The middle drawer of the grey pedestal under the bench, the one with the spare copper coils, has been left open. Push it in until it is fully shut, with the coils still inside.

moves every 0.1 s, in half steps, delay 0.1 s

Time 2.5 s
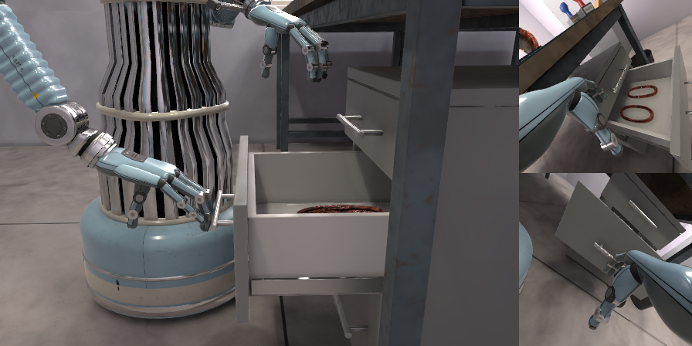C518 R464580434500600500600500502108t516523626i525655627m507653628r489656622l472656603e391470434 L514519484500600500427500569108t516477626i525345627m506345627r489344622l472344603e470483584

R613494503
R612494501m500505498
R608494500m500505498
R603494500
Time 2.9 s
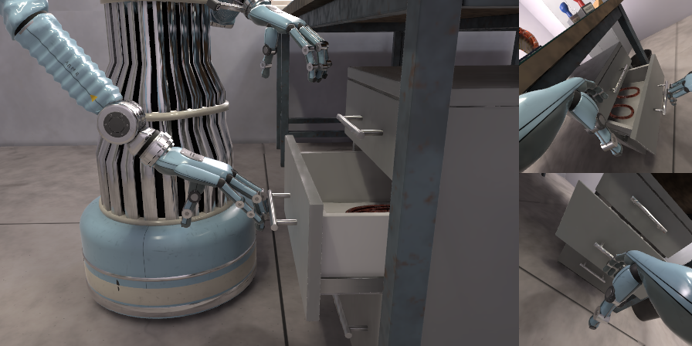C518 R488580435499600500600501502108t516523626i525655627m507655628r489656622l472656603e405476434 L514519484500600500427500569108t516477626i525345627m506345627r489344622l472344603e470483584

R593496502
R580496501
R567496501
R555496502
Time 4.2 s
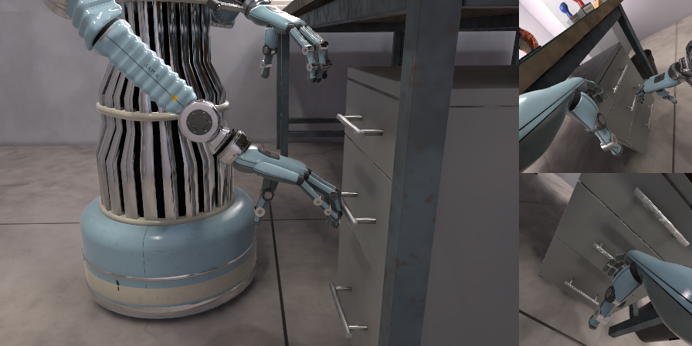C518 R515580435500600500600500502108t516523626i525655627m506654628r489656622l472656603e427479435 L514519484500600500427500569108t516477626i525345627m506345627r489344622l472344603e470483584

hold
R487496501m500502499
R466492501m500502499
R437486499
R416480499m500499500
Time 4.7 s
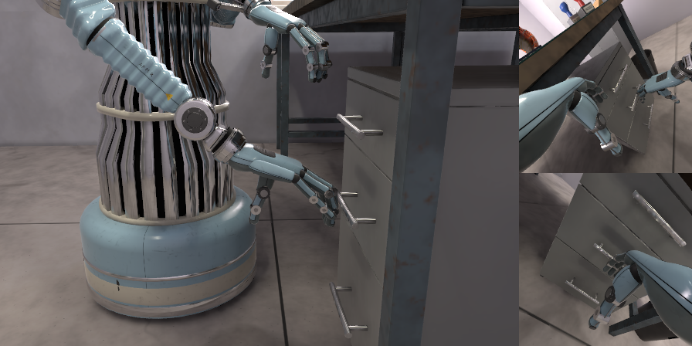C518 R512579435500600500600500502108t516523626i525655627m506656627r489656622l472656603e423479434 L514519484500600500427500569108t516477626i525345627m506345627r489344622l472344603e470483584

R408478500m500499500
R414480500
R429484500
R446488500
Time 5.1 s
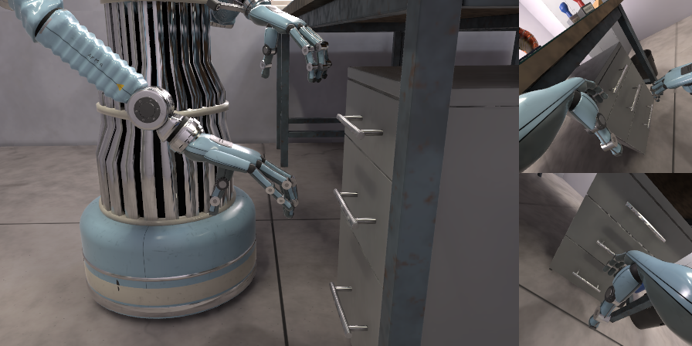C518 R493574435500600499600500502108t516523626i525655627m506655627r489656622l472656603e403476434 L514519484500600500427500569108t516477626i525345627m506345627r489344622l472344603e470483584

R466492501
hold
hold
hold
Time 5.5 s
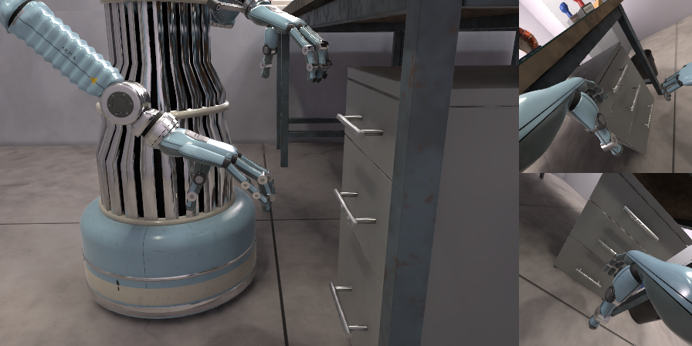C518 R485572435500600500600500502108t516523626i525655627m506655627r489656622l472656603e397473433 L514519484500600500427500569108t516477626i525345627m506345627r489344622l472344603e470483584

R500500500
hold
hold
hold
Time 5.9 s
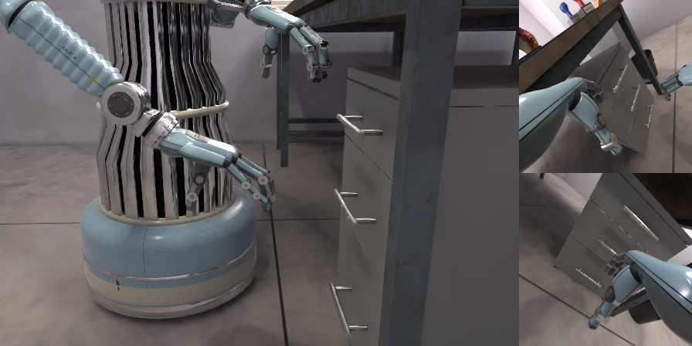C518 R485572435500600500600500502108t516523626i525655627m506655627r489656622l472656603e397473433 L514519484500600500427500569108t516477626i525345627m506345627r489344622l472344603e470483584

hold
hold
hold
hold
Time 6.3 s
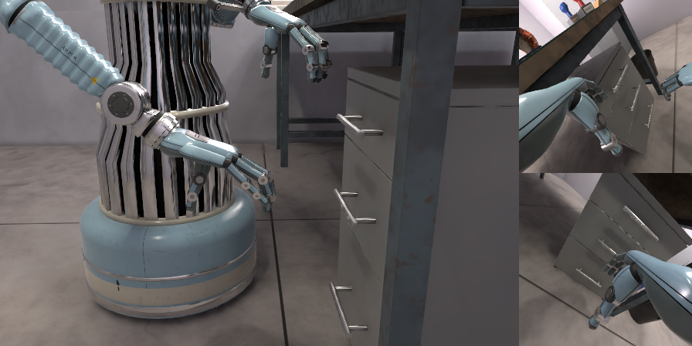C518 R485572435500600500600500502108t516523626i525655627m506655627r489656622l472656603e397473433 L514519484500600500427500569108t516477626i525345627m506345627r489344622l472344603e470483584

done
